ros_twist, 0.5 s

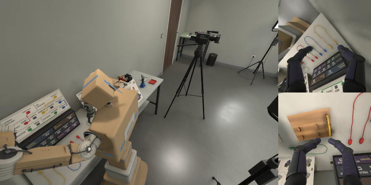R 313 -123 1009, 0 -1 -100, 41 91 -1, 19, tips 0 -18 146, 0 17 147. L 398 397 1197, 0 0 -100, 83 55 0, 73, tips 0 45 146, 0 -45 147. Base. Camera -354 522 2033, 24 -74 -63, -95 -30 0

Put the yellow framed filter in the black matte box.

right_twist: {linear: {x: -0.021, y: 0.035, z: -0.068}, angular: {x: 0.00, y: 0.00, z: 0.33}}
right_gripper: {position: 0.020}
right_thumb: {thumb_x: 0.000, thumb_y: 0.000, thumb_z: 0.000}
right_index: {index_x: 0.000, index_y: 0.000, index_z: 0.000}
left_twist: {linear: {x: 0.001, y: -0.001, z: 0.000}, angular: {x: 0.00, y: 0.00, z: 0.00}}
left_gripper: {position: 0.074}
left_thumb: {thumb_x: 0.000, thumb_y: 0.000, thumb_z: 0.000}
left_index: {index_x: 0.000, index_y: 0.000, index_z: 0.000}
cmd_vel: {linear: {x: 0.000, y: 0.000}, angular: {z: 0.000}}
